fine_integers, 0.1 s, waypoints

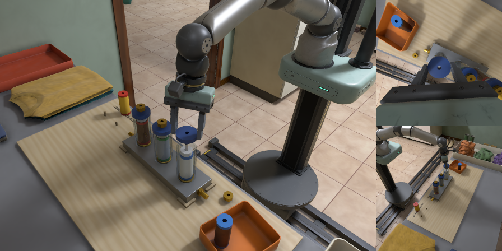R 780 39 210, 16 9 -98, 48 -88 0, 56. Base. Camera 1174 450 688, -54 -56 -63, -73 69 1
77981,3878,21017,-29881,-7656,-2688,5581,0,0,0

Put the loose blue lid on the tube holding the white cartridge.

77843,3733,20817,-29878,-7657,-2690,4709,0,-60,0
